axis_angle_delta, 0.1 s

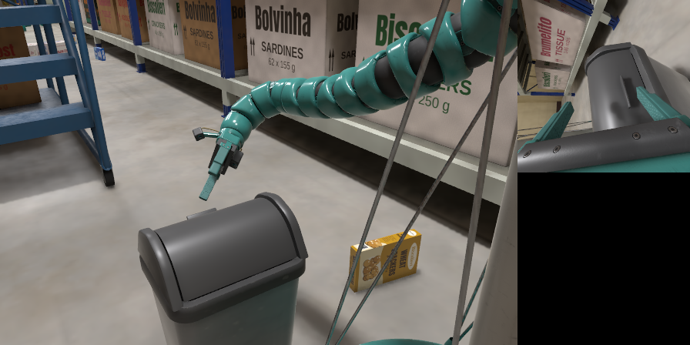R 573 143 518, -55 72 -43, 61 -1 -79, 110. Camera -258 495 955, 78 -46 -42, -52 -85 -4

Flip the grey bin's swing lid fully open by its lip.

position: -1.3 1.1 -1.2; rotation: -0.04 0.33 0.94 0.1
